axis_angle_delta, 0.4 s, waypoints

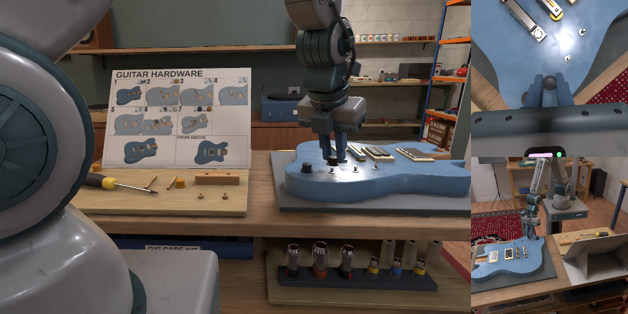R 456 -312 959, 30 -23 -93, -62 -78 0, 18. Camera -96 -152 1134, 95 7 -31, 7 -100 -2

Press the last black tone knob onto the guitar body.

position: 0.0 0.0 -1.5; rotation: 0.25 0.50 0.83 0.4; gripper: 1.3
